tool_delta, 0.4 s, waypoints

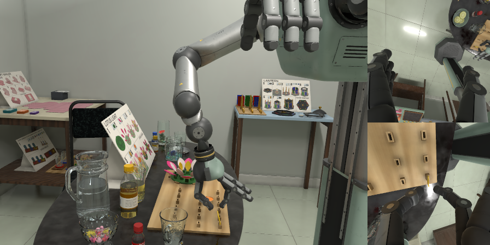R 111 443 872, 26 97 -2, 96 -26 -8, 17, tips 0 -18 145, 23 103 129, 0 16 147, -23 101 131. L 106 -19 425, 0 100 0, -13 0 99, 126, tips 0 76 145, 23 -74 147, 0 -74 147, -23 -74 147. Base. Camera 530, 1 22 98, 100 -3 0

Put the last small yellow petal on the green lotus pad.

R501500529500500500501t500500500i500499501m500501500r500502499 L500500500500500500500 B500500500
